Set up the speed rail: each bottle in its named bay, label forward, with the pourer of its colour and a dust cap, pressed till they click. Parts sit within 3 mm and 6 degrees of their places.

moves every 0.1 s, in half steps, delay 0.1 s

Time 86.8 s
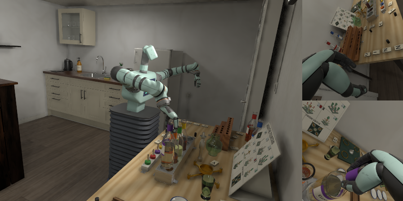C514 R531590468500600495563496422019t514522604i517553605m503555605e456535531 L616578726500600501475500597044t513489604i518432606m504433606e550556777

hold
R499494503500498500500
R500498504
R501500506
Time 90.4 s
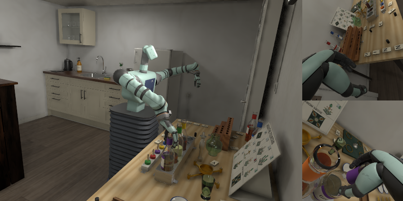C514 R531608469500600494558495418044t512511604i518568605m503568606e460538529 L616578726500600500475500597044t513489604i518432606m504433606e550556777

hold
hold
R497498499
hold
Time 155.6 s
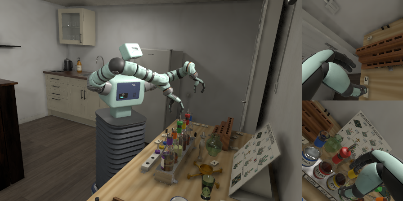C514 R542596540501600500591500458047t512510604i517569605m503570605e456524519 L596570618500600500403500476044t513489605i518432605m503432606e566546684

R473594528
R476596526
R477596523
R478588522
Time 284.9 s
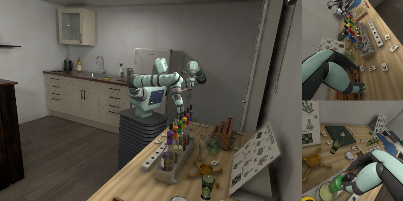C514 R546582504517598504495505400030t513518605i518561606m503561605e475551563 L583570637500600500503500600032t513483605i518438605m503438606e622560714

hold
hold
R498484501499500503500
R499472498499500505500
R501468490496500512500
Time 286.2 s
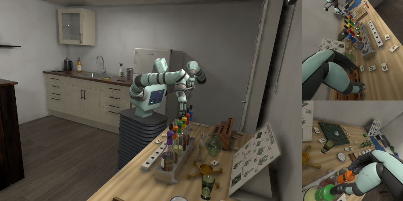C514 R546577498501600500495500400032t514517604i518561605m504562605e488549565 L583570638500600499503501600032t513483605i518438605m503438606e622560714

R501530490
R500530488
Rt499500501
hold
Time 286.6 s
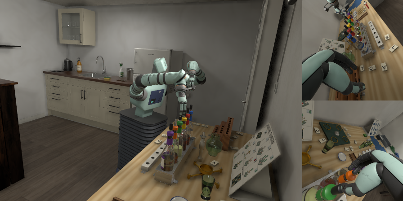C514 R547578498501600500495501400032t513517604i518561605m504562605e490550565 L583570638500600499503501600032t513483605i518438605m503438606e622560714

hold
R496518493
R496504498
R496482498
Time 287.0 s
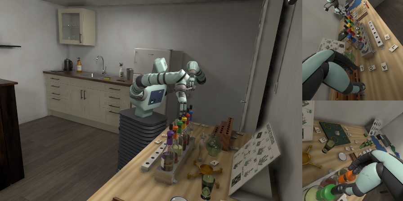C514 R547578498501600501495501400032t513517604i518561605m504562605e489550565 L584570638500600499503501600032t513483605i518438605m503438606e622560714

R496460500497500502500
R495452508497500502500t500501500
R497460511
R498476508
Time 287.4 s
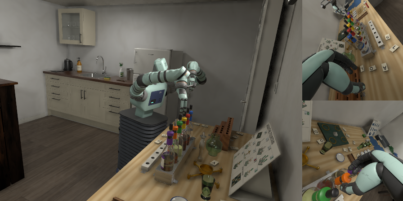C514 R546571497499600500495500400032t512517605i518561605m504562605e491546567 L583570637500600500503500600032t513483605i518438605m503438606e622559714

hold
hold
hold
hold
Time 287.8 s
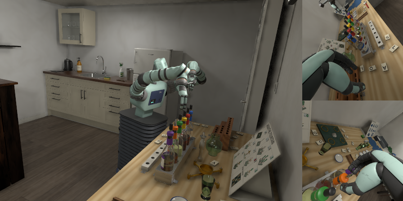C514 R547570498499600500495500400032t512517605i518561605m504562605e492546568 L583570637500600500503500600032t513483605i518438605m503438606e622560714

hold
hold
hold
R498498504
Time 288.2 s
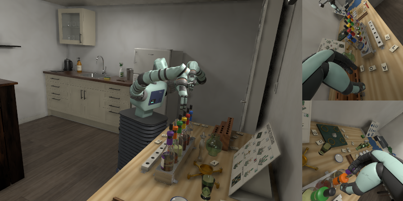C514 R546570498499600499495499400032t512517605i518561605m504562605e492546568 L583570637500600500503500600032t513483605i518438605m503438606e622559714

hold
R498498504
hold
B500502501
B499508503
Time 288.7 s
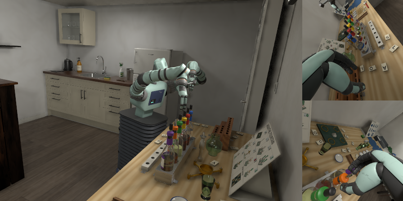C514 R546570498499600500495499400032t512517605i518561605m504562605e492546568 L583570637500600500503500600032t513483605i518438605m503438606e622559715

R500496504498500501500 B497517506
B495527509
B493536512
B492543515
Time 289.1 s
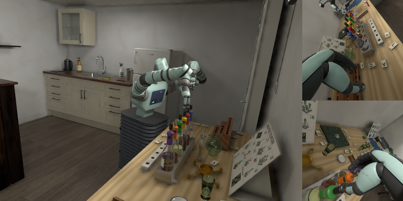C514 R555570506499600499497499400032t512517605i518561605m504562605e501546578 L589570646500600500500500600032t513483605i518438605m503438606e627560729

B491549517
B490555519
B488560521
B487564522
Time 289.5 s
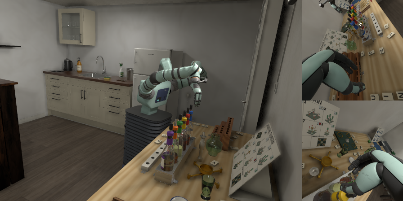C514 R576570530499600499503499400032t512517605i518561605m504562605e519546599 L602570672500600500495500600032t513483605i518438605m503438606e637560757

B487566523
B487567524
R498498504 B487567524
B488566523
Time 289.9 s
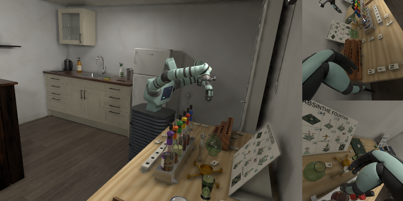C514 R602569563499600499510499400032t512517605i518561605m504562605e539546628 L618570707500600500488500599032t513483605i518438605m503438606e646559793

B488563522
B489558520
B490554519
B491548517
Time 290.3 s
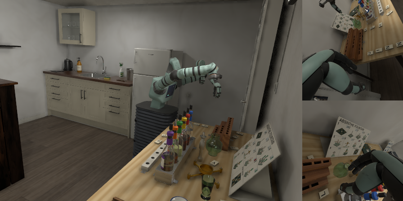C514 R623569595499600498516499401032t512517605i518561605m504562605e556546654 L630570739500600499481501598032t513483605i518438605m503438606e652559826

B492540514
B494532511
B496524508
B498515505
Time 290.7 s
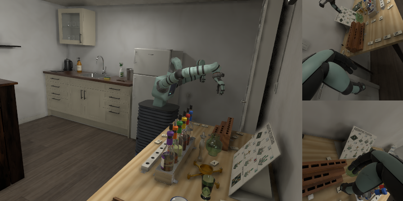C514 R635569615499600498520499402032t512517605i518561605m504562605e565546669 L636570760500600499477501597032t513483605i518438605m503438606e654560844

hold
B505500500
B514498500
B523497500
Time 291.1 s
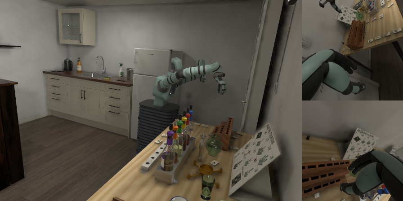C514 R637569617500600499521499402032t512517605i518561605m504562605e569546670 L637570761500600499477501597032t513483605i518438605m503438606e657560845

B532495500
B541494500
B548494500
B553494500
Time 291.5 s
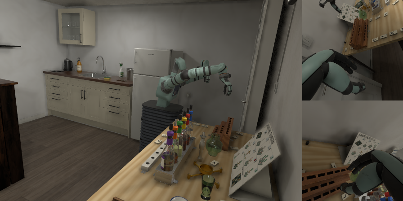C514 R652570609499600499521499402032t512517605i518561605m504562605e584546660 L651570753500600500477500597032t513483605i518438605m503438606e671560835

B556493500
B558492500
B558492501
B557493501
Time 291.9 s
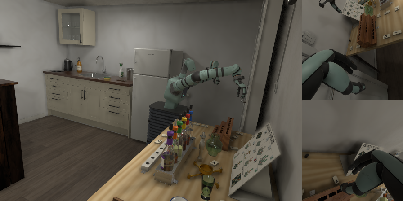C514 R673570595499600499521499402032t512517605i518561605m504562605e604546647 L672570739500600500477500597032t513483605i518438605m503438606e693560822

B553494500
B548494500
B542494500
B534496500
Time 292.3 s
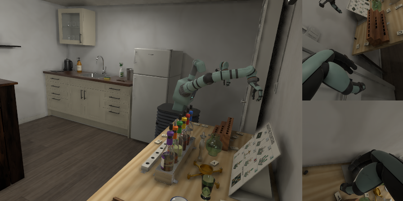C514 R693570583499600499521499402032t512517605i518561605m504562605e622546635 L692570727500600500477500597032t513483605i518438605m503438606e711559811

B526497500
B516498500
B506499500
hold
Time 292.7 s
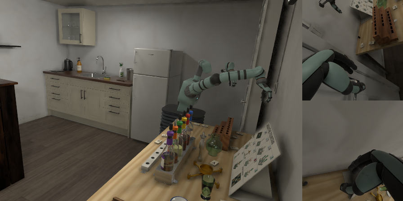C514 R701570577499600499521499402032t512517605i518561605m504562605e628546631 L701570721500600500477500597032t513483605i518438605m503438606e717559807

hold
hold
hold
hold
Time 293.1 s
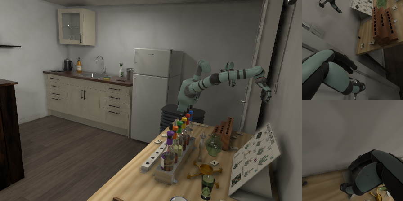C514 R700569578499600499521499402032t512517605i518561605m504562605e629546631 L699570722500600500477500597032t513483605i518438605m503438606e717560807

hold
hold
hold
hold
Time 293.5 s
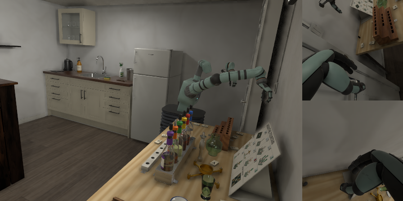C514 R700570578499600499521499402032t512517605i518561605m504562605e629546631 L700570722500600500477500597032t513483605i518438605m503438606e717559807

R502510503499502498500
R508526505501502497500
R510546505501504495500
R513564506500508493500
